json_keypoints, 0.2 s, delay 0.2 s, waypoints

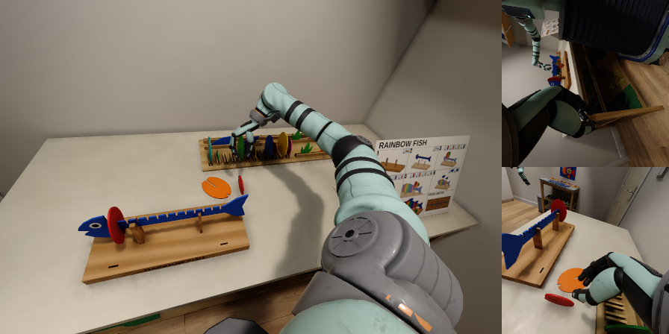R 477 -423 905, -38 22 -90, 68 72 -11, 16, tips 13 25 105, 18 54 106, 4 53 106. L 319 529 852, 53 -4 -84, 5 100 -1, 10, tips 13 -28 104, 18 -51 105, 3 -51 105. Base. Head -45 37. Camera 145 -61 1326, 45 -57 -69, -70 -71 13
{"right": {"points": [523.2, -450.3, 1012.9, 464.8, -436.4, 907.4, 489.4, -410.5, 903.3], "thumb": [12.9, 25.1, 104.8], "index": [17.7, 53.7, 105.7], "middle": [3.7, 53.4, 105.6]}, "left": {"points": [254.6, 533.6, 953.4, 319.5, 544.5, 851.9, 317.9, 514.1, 852.2], "thumb": [12.6, -27.8, 104.2], "index": [17.9, -50.9, 105.2], "middle": [3.0, -50.8, 105.0]}, "base": [0.0, 0.0, 0.000], "head": [-0.787, 0.647]}

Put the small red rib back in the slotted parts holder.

{"right": {"points": [522.1, -458.1, 964.6, 467.2, -438.4, 858.2, 486.9, -408.2, 859.7], "thumb": [13.0, 24.7, 104.8], "index": [17.7, 53.6, 105.7], "middle": [3.8, 53.0, 105.1]}, "left": {"points": [254.7, 534.6, 952.9, 319.8, 544.5, 851.5, 318.3, 514.7, 851.9], "thumb": [12.7, -27.5, 104.3], "index": [17.9, -51.0, 105.2]}, "base": [-0.1, -0.1, 0.000], "head": [-0.770, 0.645]}
